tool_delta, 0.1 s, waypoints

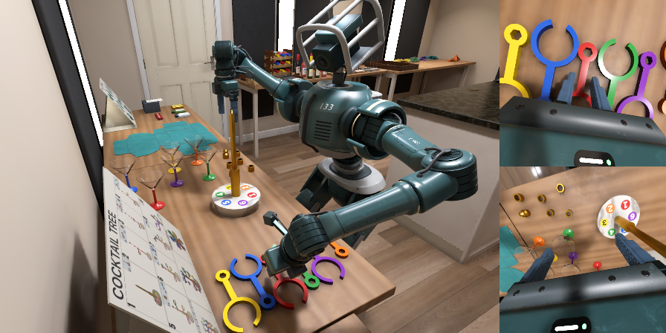R -85 284 965, 0 100 0, 44 0 -90, 110. L 55 537 499, -22 87 44, 90 0 44, 28. Base. Camera 566, -1 46 89, 100 2 0

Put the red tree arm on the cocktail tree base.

R500500500 L496500508500501500500 B500500500
